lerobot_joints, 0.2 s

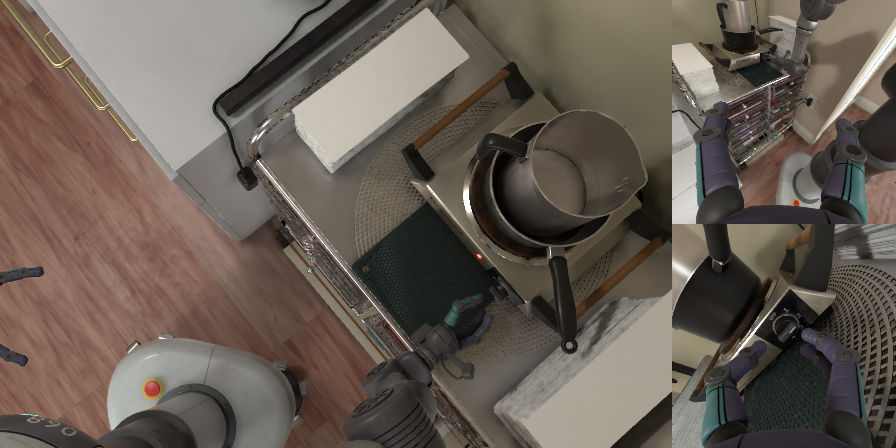R joints 62 40 23 68 -7 80 131, 344 -444 787, 78 -60 -14, -51 -50 -70, 28, tips 0 -20 95, 8 20 97, -8 19 97. L joints 129 74 14 140 10 -20 -40, 209 95 984, 11 -93 -34, -99 -13 2, 83, tips 0 50 96, 8 -49 97, -8 -49 97. Torso joints 359. Camera 268 -242 1741, 16 3 -99, 22 -98 1
{"right_j1.pos": 62.1, "right_j2.pos": 39.7, "right_j3.pos": 22.9, "right_j4.pos": 67.7, "right_j5.pos": -6.6, "right_j6.pos": 80.4, "right_j7.pos": 131.2, "right_grip.pos": 34, "right_thumb_x.pos": 0.0, "right_thumb_y.pos": -20.1, "right_thumb_z.pos": 95.2, "right_index_x.pos": 7.6, "right_index_y.pos": 19.7, "right_index_z.pos": 97.2, "right_middle_x.pos": -7.6, "right_middle_y.pos": 18.7, "right_middle_z.pos": 97.1, "left_j1.pos": 129.4, "left_j2.pos": 73.7, "left_j3.pos": 13.9, "left_j4.pos": 139.7, "left_j5.pos": 9.7, "left_j6.pos": -19.6, "left_j7.pos": -39.8, "left_grip.pos": 100, "left_thumb_x.pos": 0.0, "left_thumb_y.pos": 50.0, "left_thumb_z.pos": 96.0, "left_index_x.pos": 7.6, "left_index_y.pos": -49.4, "left_index_z.pos": 96.7, "left_middle_x.pos": -7.6, "left_middle_y.pos": -49.4, "left_middle_z.pos": 96.7, "t1.pos": 359.0}

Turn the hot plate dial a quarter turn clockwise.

{"right_j1.pos": 67.6, "right_j2.pos": 43.0, "right_j3.pos": 20.9, "right_j4.pos": 81.9, "right_j5.pos": -8.3, "right_j6.pos": 89.4, "right_j7.pos": 128.8, "right_grip.pos": 60, "right_thumb_x.pos": 0.0, "right_thumb_y.pos": -33.3, "right_thumb_z.pos": 96.2, "right_index_x.pos": 7.6, "right_index_y.pos": 31.2, "right_index_z.pos": 96.7, "right_middle_x.pos": -7.6, "right_middle_y.pos": 31.2, "right_middle_z.pos": 96.6, "left_j1.pos": 129.3, "left_j2.pos": 73.7, "left_j3.pos": 14.0, "left_j4.pos": 139.7, "left_j5.pos": 9.7, "left_j6.pos": -19.6, "left_j7.pos": -39.8, "left_grip.pos": 100, "left_thumb_x.pos": 0.0, "left_thumb_y.pos": 50.0, "left_thumb_z.pos": 96.0, "left_index_x.pos": 7.6, "left_index_y.pos": -49.4, "left_index_z.pos": 96.7, "left_middle_x.pos": -7.6, "left_middle_y.pos": -49.4, "left_middle_z.pos": 96.7, "t1.pos": 359.1}
